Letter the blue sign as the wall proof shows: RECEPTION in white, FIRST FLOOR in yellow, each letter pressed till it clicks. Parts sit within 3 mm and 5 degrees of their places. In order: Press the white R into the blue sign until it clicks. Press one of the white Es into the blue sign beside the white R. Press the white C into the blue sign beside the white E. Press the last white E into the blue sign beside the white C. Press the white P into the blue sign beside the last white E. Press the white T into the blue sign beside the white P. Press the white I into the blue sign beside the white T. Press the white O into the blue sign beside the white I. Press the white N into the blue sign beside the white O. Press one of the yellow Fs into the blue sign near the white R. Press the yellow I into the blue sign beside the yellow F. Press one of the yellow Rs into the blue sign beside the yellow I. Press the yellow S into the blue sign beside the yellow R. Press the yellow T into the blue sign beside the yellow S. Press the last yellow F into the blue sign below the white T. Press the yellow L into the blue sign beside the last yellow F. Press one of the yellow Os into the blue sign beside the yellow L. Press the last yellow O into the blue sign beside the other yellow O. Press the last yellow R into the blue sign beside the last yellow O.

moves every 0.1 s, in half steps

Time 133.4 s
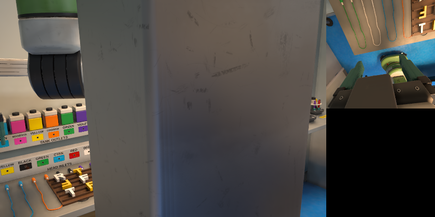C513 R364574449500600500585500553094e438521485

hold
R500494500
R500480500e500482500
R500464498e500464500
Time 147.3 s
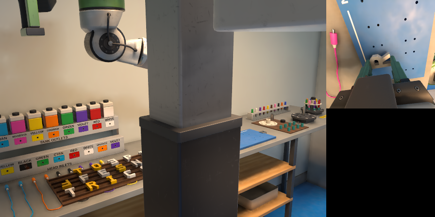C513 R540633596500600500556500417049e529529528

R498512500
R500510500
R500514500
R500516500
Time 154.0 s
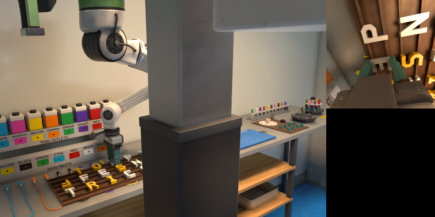C513 R440634554500600500558500419049e510532549

R500486500
R500472500e510486498
R502456500e514478498
R500446498
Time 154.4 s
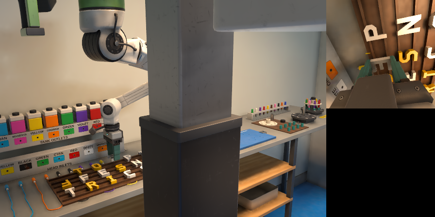C513 R440627554500600500558500418049e512529549

R500450498
R500464500
R500482500
hold
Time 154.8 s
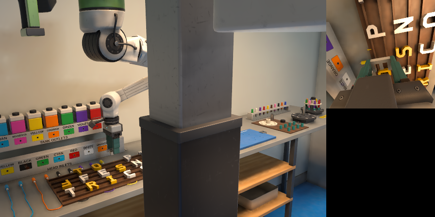C513 R440621553500600500558500419049e513523550

hold
hold
B500498500
B500494500
B500487499
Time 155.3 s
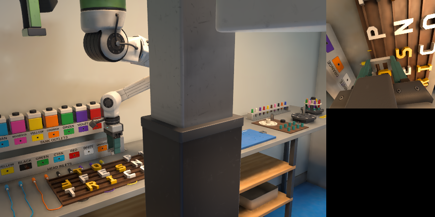C513 R442621554500600500558500419049e514523551

B500480499
B500474500
B500469499
B500464499
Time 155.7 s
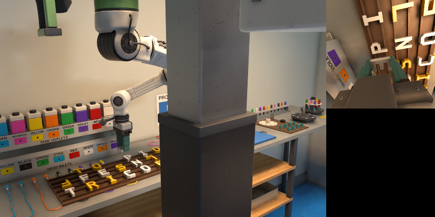C513 R452621562500600500558500418049e524523557

B500459499
B500454499
B500451499
B500448498
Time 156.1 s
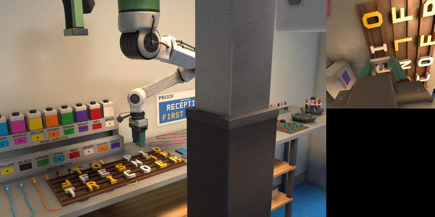C513 R470621574500600500557500418049e541523568

R500498500 B500446498
B500445499
B500445499
B500445498
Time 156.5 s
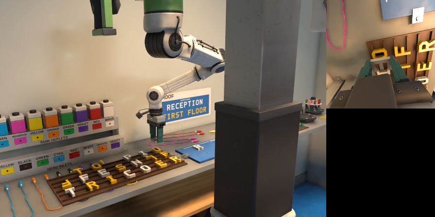C513 R491621588500600500557500418049e562523582

B500446498
B500449499
B499452499
B499455498
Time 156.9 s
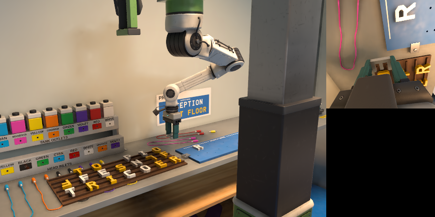C513 R511621601500600500557500418049e582523595

B500459499
B501464499
B500470499
B500476499
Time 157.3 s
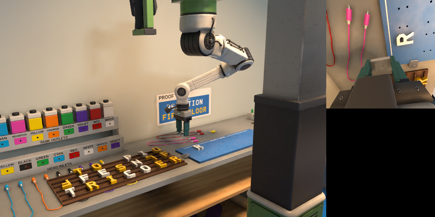C513 R524621610500600500556500417049e596523604

B500482500
B500489500
hold
hold
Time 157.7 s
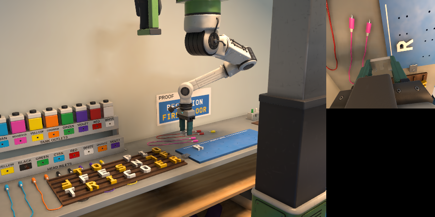C513 R527621612500600500556500417049e600523607

hold
hold
R506500498500528500500
R514500494500556500500
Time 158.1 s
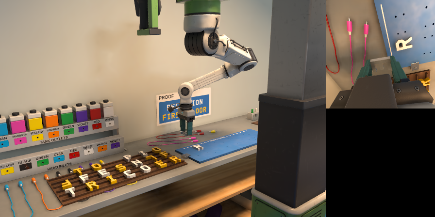C513 R528621612500600500544500410049e601524606

R518498492500568500500
R518498494500568500500e527532455
R516500494500568500500e525538451
R516500494500568500500
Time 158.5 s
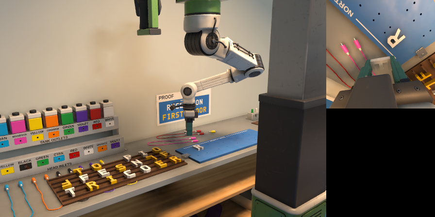C513 R532621610500600500494500400049e607531597

R516500494500568500500
R516500494500568500500
R516500492500568500500e515536450
R518500492500568498500e513538448
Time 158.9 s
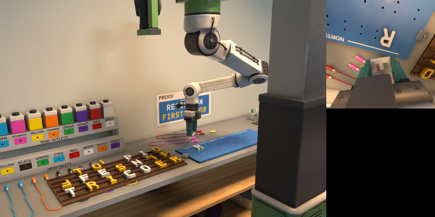C513 R535621609500600500446500416049e611538586

R516498492500568498500e513536448
R516498494502568500500
R516500494500570500500
R518500494500570500500
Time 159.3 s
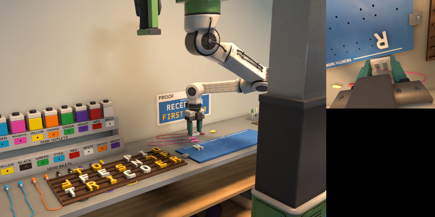C513 R539621607500600500411500454049e613545575

R516500494500568500500e499536446
R516500494500568500500e495538444
R516500494500568498500e493538446
R516500492500568498500
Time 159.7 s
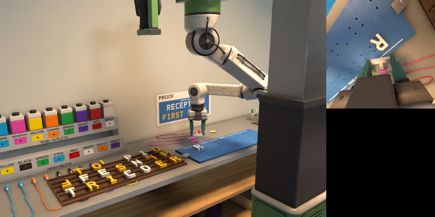C513 R542621606500600500400500504049e612553563

R516500492500568500500
R516500494500568500500
R516502494500568500500e481536446
R516504494500568500500e477536445
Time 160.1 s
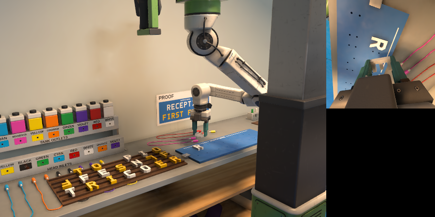C513 R546621605500600500415500553049e609560552

R516506494500568500500e475534449
R516508494500564498500e475530455
R516520492500544498500e483520464
R514530494500522500500e493510474
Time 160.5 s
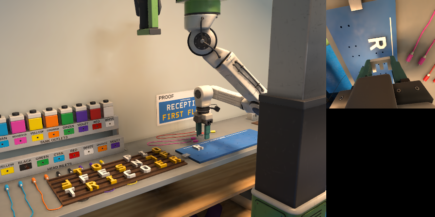C513 R549625603500600500442500582049e605566542

R508534496e496504484
R504528498
R500516500
hold
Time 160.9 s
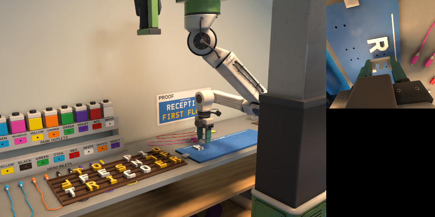C513 R550630603500600500444500583049e604567540

hold
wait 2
R500510500
R500520502
R500520502
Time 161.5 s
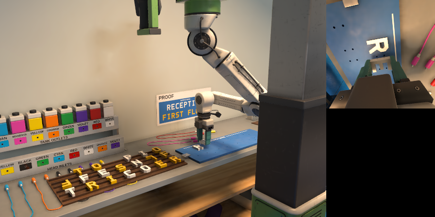C513 R550632603500600500443500583049e604567540

R500516500
R500512500
R500512500
R500512500
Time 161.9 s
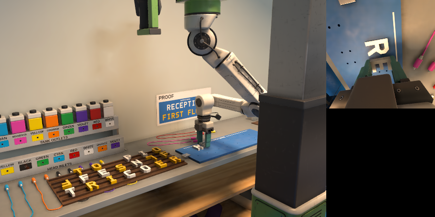C513 R550635603500600500443500582049e603568540

R500514500
R500516500
R500522500
R500526500e492510494
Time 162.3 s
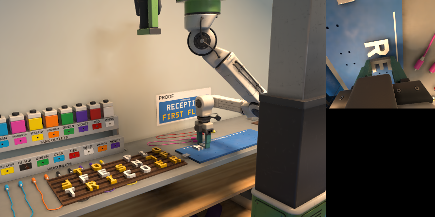C513 R550636603500600500444500583049e603568540

hold
R500512500
R500500500
R500496500
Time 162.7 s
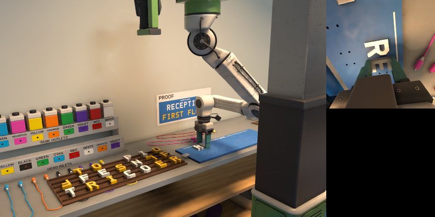C513 R550636603500600500444500583049e603568540

hold
hold
R500496500500500500515
hold
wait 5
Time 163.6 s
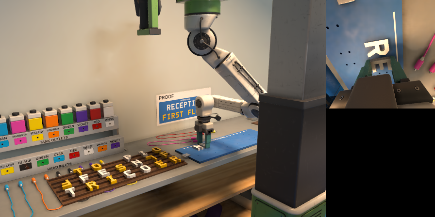C513 R550636603500600500444500583052e603568540

hold
hold
hold
R500492500
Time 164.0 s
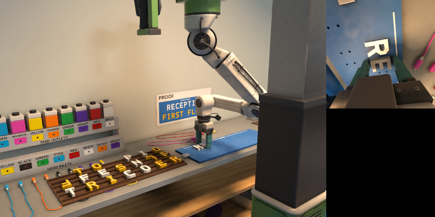C513 R550635603500600500444500583064e603568540

R500476500
R490456498500492500500
R470440497500476500500e507494528
R448442495500458500500e503496550
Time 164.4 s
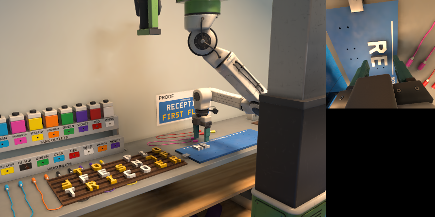C513 R545625603500600500434500575064e604567543

R426458494500444500500e494500572
R414478492500436500500e492490598
R408492488500434500500e487486612
R408498484500436500500e470494603
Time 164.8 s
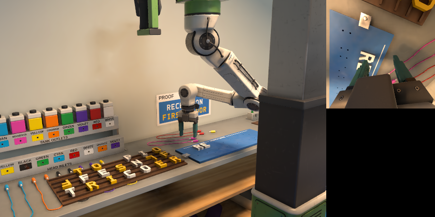C513 R527621600500600500407500536064e603565563

R407500476500436500500e454506587
R411500468500436500500e448510577
R413500462500434502500e446500587
R417498456500434502500e440488595
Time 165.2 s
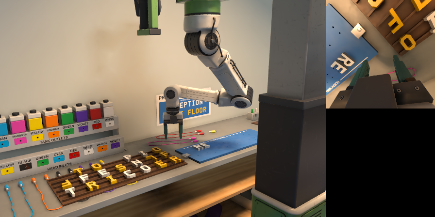C513 R508621593500600500401500488064e592566582

R423498448500436500500
R427500442500436500500
R433500435498436500500
R438500429498436500500e415500554
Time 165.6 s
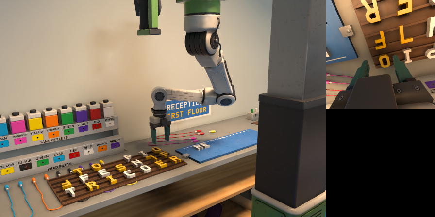C513 R492621580501600500418501443064e575566597

R442500425500436502500e407492558
R448500421500434502500e405496544
R454498419500434500500e405506524
R456498417500436500500e402512510
